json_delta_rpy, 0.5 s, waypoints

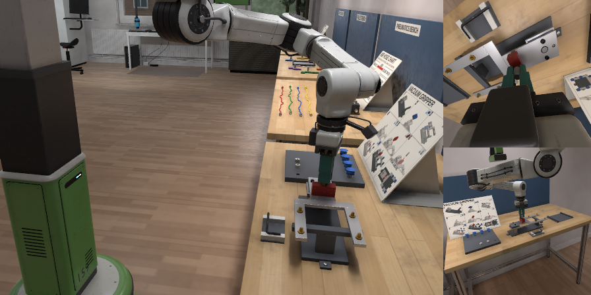R 688 -24 131, 0 0 -100, 24 97 0, 14. Base. Camera 583 -906 528, -16 92 -36, 98 18 2

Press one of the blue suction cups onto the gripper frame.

{"arm": {"position": {"x": -0.2, "y": 0.3, "z": 0.3}, "rotation": {"roll": 0.0, "pitch": 0.1, "yaw": -3.4}, "grip": 0.31}, "base": {"forward": 0.2, "left": 0.0, "turn_left": 0.0}}
